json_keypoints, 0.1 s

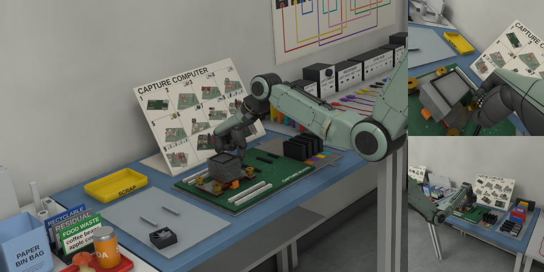R 711 79 854, -1 1 -100, 96 27 -1, 9, tips 16 37 149, 23 74 150, 9 54 83, -14 49 75. Base. Camera -389 1007 1493, 74 -56 -36, -63 -76 -11
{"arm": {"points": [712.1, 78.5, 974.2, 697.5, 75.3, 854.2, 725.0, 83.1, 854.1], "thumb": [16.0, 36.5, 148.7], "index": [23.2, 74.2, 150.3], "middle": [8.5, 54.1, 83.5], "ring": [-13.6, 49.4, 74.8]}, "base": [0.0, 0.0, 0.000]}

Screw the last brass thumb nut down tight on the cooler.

{"arm": {"points": [711.6, 78.6, 974.9, 700.9, 76.6, 855.0, 720.2, 82.0, 854.8], "thumb": [21.5, 41.7, 147.2], "index": [21.4, 69.1, 148.8], "middle": [8.5, 54.1, 83.1], "ring": [-13.6, 49.9, 74.5]}, "base": [-0.1, 0.0, 0.000]}
